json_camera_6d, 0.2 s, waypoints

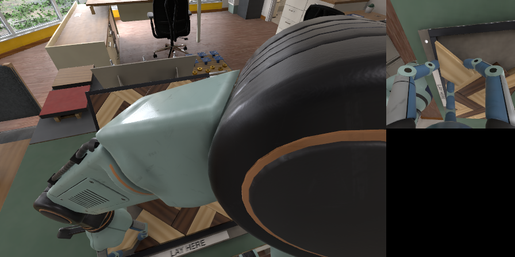R -174 288 469, 10 72 69, 32 -68 66, 54, tips 0 -33 146, 32 19 147, -31 18 146. Base. Camera 601, 0 -69 -72
{"arm": {"position": [-0.174, 0.288, 0.469], "rotation": [-0.942, -0.159, 0.297, 0.323, -0.676, 0.662], "gripper": 0.054, "thumb": [0.000, -0.033, 0.146], "index": [0.032, 0.019, 0.147], "middle": [-0.031, 0.018, 0.146]}, "base": [0.000, 0.000, 0.000]}

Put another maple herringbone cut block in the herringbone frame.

{"arm": {"position": [-0.175, 0.290, 0.467], "rotation": [-0.944, -0.156, 0.290, 0.315, -0.684, 0.658], "gripper": 0.039, "thumb": [0.000, -0.030, 0.145], "index": [0.026, 0.015, 0.145], "middle": [-0.027, 0.016, 0.145]}, "base": [0.000, 0.000, 0.000]}
